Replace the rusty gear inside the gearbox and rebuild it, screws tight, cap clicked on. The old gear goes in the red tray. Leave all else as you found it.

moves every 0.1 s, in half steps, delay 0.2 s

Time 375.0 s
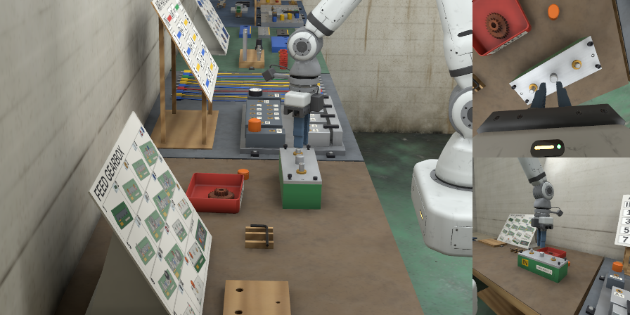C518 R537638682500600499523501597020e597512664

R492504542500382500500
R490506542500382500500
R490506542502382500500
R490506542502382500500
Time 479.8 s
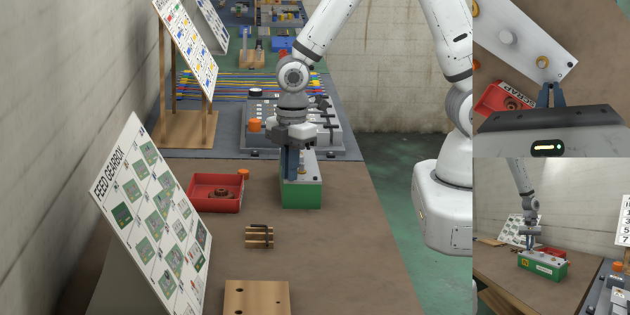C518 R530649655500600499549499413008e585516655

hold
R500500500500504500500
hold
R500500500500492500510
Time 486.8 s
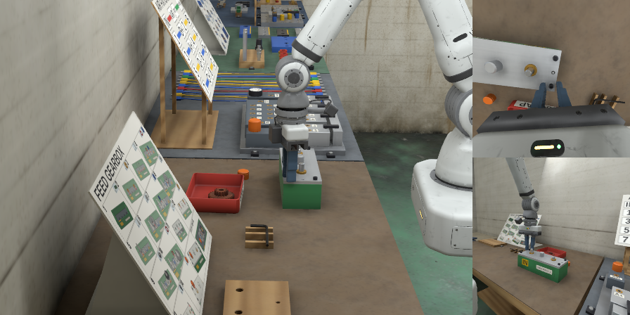C518 R530649655500600500521500402021e585516654

R500474496498496504500
R494480486498486508500
R486486466494468518500
R478492446490452526500
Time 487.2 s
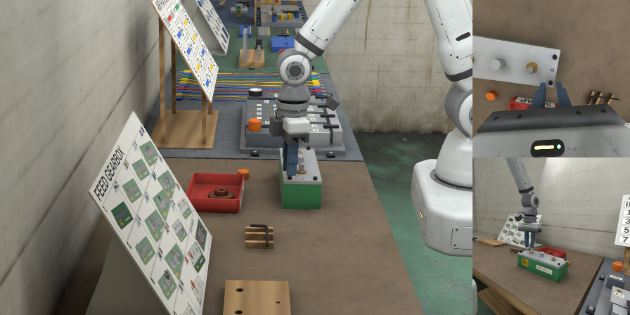C518 R529644654497600499525500403021e590514654

R479496438486450528500
R477502434484452526500
R477506434484452524500
R481510436482454520500
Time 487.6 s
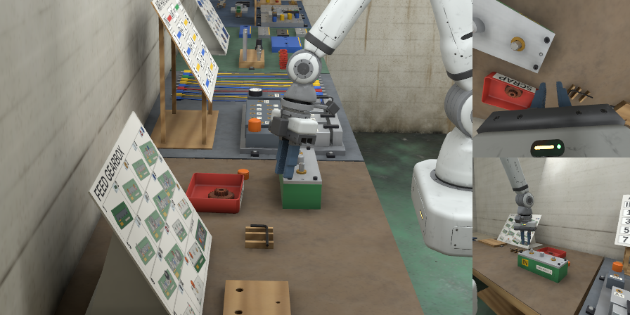C518 R525643641481597486558500418021e593513652

R483514438480458516500
R483514438480458516500
R481520428476452518500
R479526414468442518500
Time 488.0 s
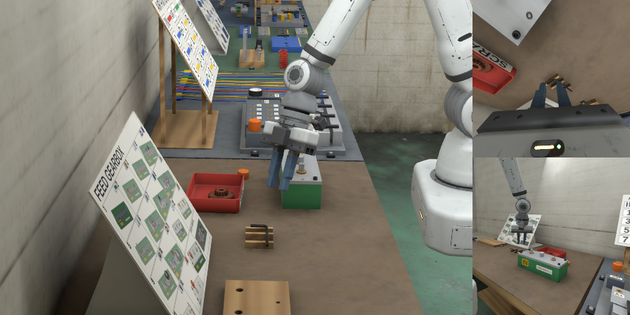C518 R521646628476591466581500442021e586516651

R479530412464438516500
R485528420462438512500
R493524440468450506500
R496518468480470502500
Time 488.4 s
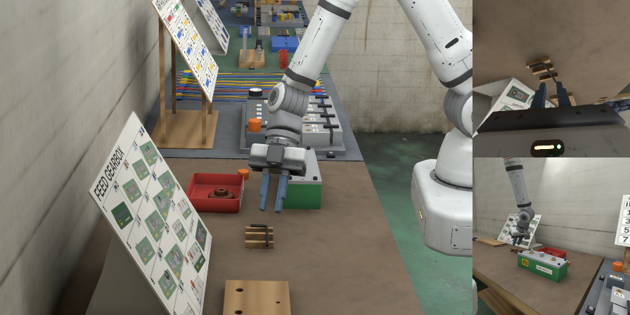C518 R517652610489577437598500483021e569526650

R500512486490486502500
hold
hold
hold
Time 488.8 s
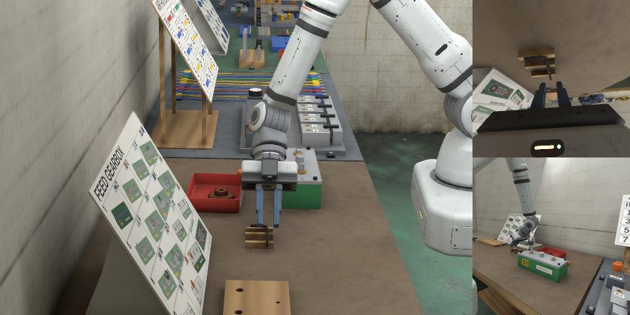C518 R516655605497571429600501497021e561532649

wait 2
R498502498
R498508498
R498516498
R500522498
R500524498
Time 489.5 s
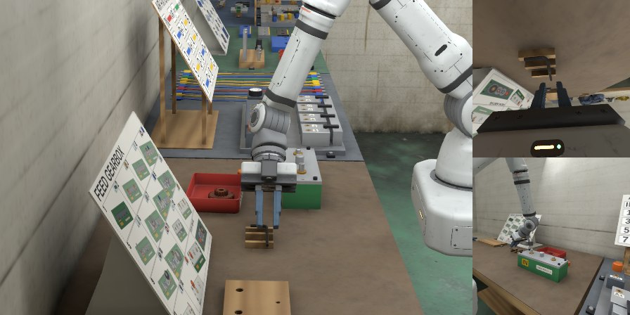C518 R516656605497571429600501497021e560533649

R500522500
R500516500
R500510500
hold
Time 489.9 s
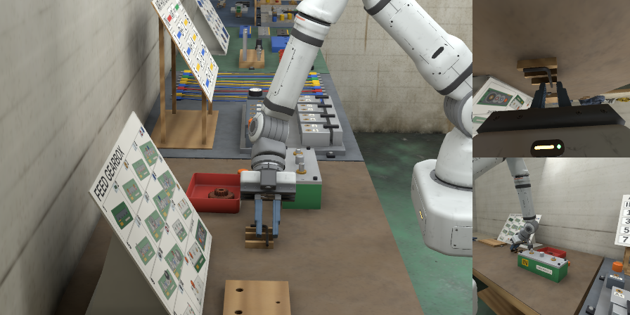C518 R516661605497571429600500497021e557536649

hold
R500500500500500498479
hold
hold
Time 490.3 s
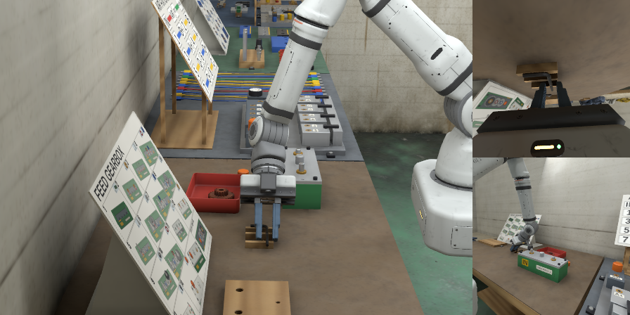C518 R516662605497571429600500497021e556536649

hold
hold
hold
hold
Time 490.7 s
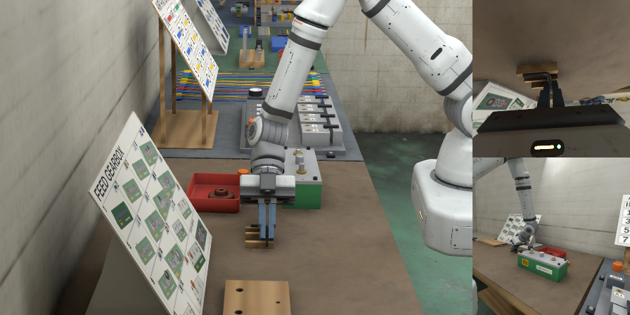C518 R516662605498571429600500497004e556536649

hold
R500494500
R500486500
R502474500
R502462500
R502454500
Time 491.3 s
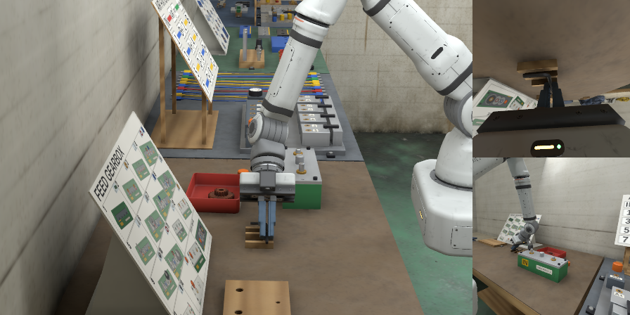C518 R516659605498571429600500497004e558534649

R500450502502498500500
R502452506506496500500
R506456514514494500500
R516464534536488500500
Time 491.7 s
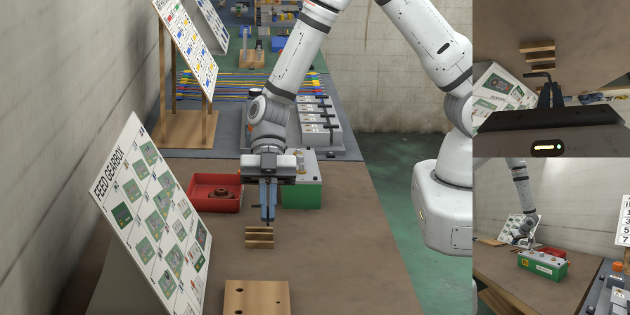C518 R516649605499572431600500498004e566528649

R523468556558480501500
R527472576572476505500
R527474590576474509500
R525474596576474513500
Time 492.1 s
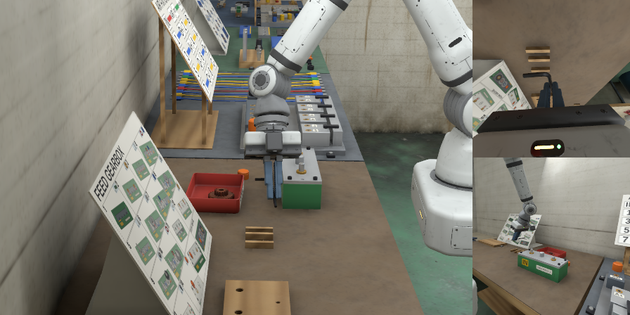C518 R521642616505592462599500511004e580519647

R525474596576474517500
R525476596576476521500
R523478594576476525500
R519478588574474527500
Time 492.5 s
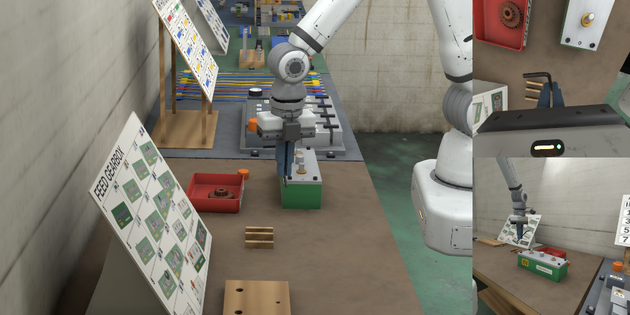C518 R526637637495598517595500530004e593513645

R513480576568476529500
R509486558556480525500
R506498534536486516500
R502510514518492508500
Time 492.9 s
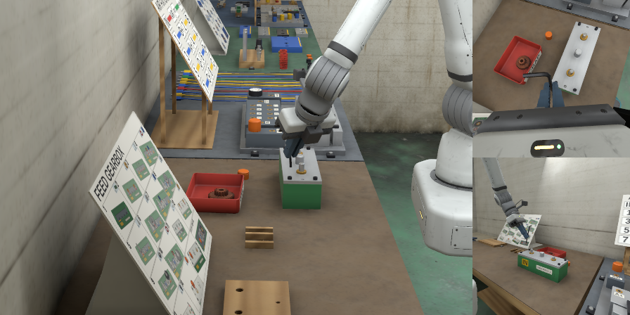C518 R530632653471577557589500546004e597512641

R502520504506498504500
R502524502
R500520500
R500514500
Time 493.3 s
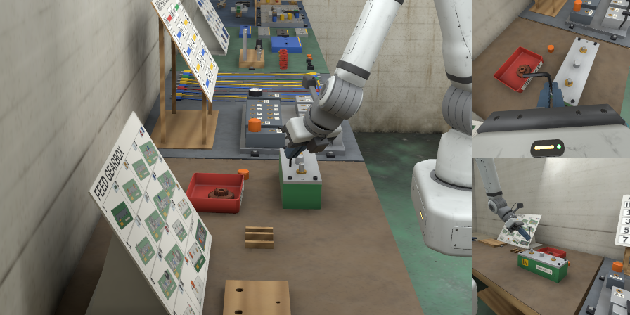C518 R530636655466571562587500549004e593514638

hold
hold
hold
hold
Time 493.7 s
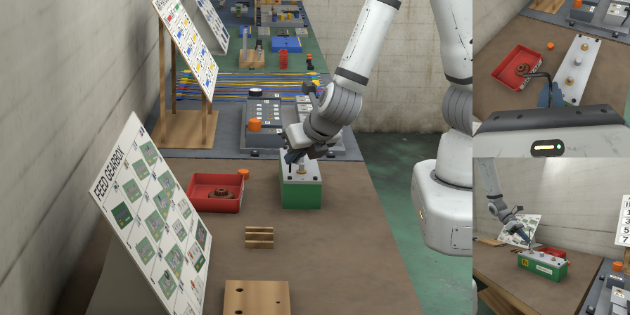C518 R530638655466571562587500549004e591515637

hold
R500500502
R502500502
R502502502
R502504502
R502506502
R500510500
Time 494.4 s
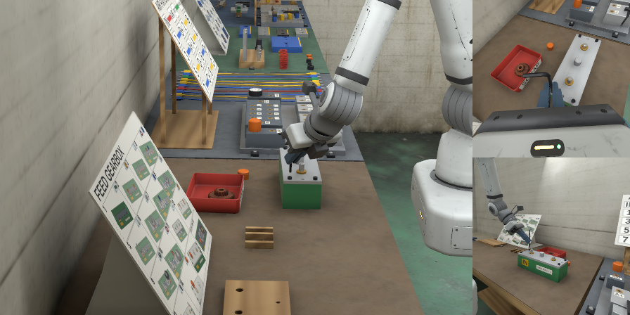C518 R530638656466571562587500549004e591515638

R500512500
R500512500
R500508500
R500506500500502500500
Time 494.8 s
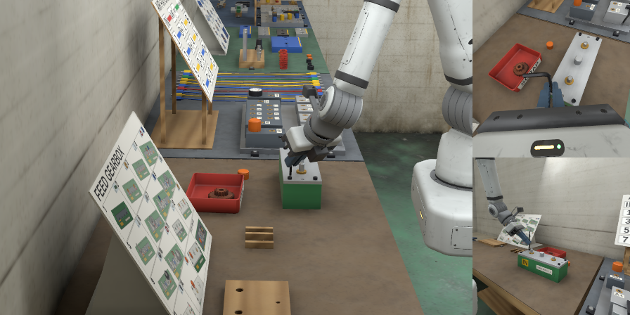C518 R530640656466571562587500549004e589516637

R502504500500514500500
R502504500500530498500
R502504500498536498500
R502504500498538500500
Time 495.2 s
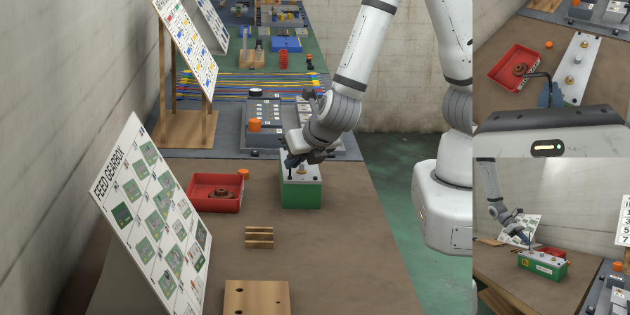C518 R530641656470570565591500542004e586518635

R502504500498538500500
R502504498498534498500
R502506498498520500500
R502506498498508500500
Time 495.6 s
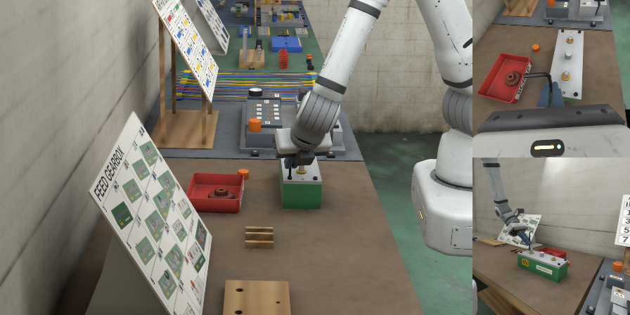C518 R530641656489570570599500515004e580521634

hold
hold
R502506500498516498500
R502506500498532500500
